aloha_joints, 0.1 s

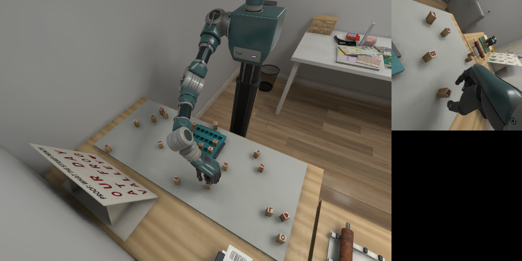R joints 58 -3 -39 41 68 -77 -91, 646 109 904, 23 9 -97, -34 94 0, 28, tips 15 17 125, 15 76 126, 6 44 74, -10 40 66, -22 39 59. Torso joints 764. Base. Camera 949 267 1572, -56 -38 -74, -52 85 -4
[1.020, -0.049, -0.687, 0.716, 1.179, -1.335, -1.592, 0.29, 0.015, 0.017, 0.125, 0.015, 0.076, 0.126, 0.006, 0.044, 0.074, -0.010, 0.040, 0.066, -0.022, 0.039, 0.059, 0.764, 0.000, 0.000, 0.000]

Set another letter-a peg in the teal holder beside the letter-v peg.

[1.020, -0.045, -0.705, 0.710, 1.195, -1.322, -1.595, 0.27, 0.015, 0.020, 0.125, 0.015, 0.073, 0.126, 0.006, 0.044, 0.073, -0.010, 0.040, 0.066, -0.022, 0.039, 0.060, 0.765, 0.000, 0.000, 0.000]
